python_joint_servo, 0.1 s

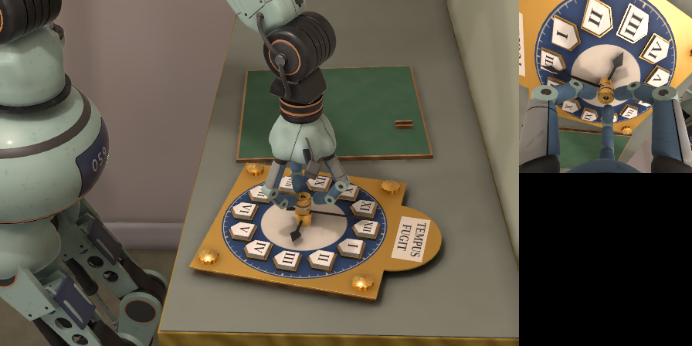R joints 23 34 96 4 43 169, 473 -203 61, 0 0 -100, -97 25 0, 28, tips 0 -23 132, 18 11 132, -18 12 132. Torso joints 287. Base. Camera 597 -1147 781, -16 80 -57, 99 16 -5
arm.servo_j([0.395, 0.602, 1.683, 0.072, 0.749, 2.947])
arm.gripper.move(0.028)
arm.move_thumb(0.000, -0.023, 0.132)
arm.move_index(0.018, 0.011, 0.132)
arm.move_middle(-0.018, 0.012, 0.132)
torso.move(0.287)
base.move(0.000, 0.000, 0.000)

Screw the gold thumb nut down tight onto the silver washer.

arm.servo_j([0.396, 0.592, 1.688, 0.072, 0.752, 2.946])
arm.gripper.move(0.034)
arm.move_thumb(0.000, -0.027, 0.133)
arm.move_index(0.024, 0.014, 0.134)
arm.move_middle(-0.024, 0.014, 0.134)
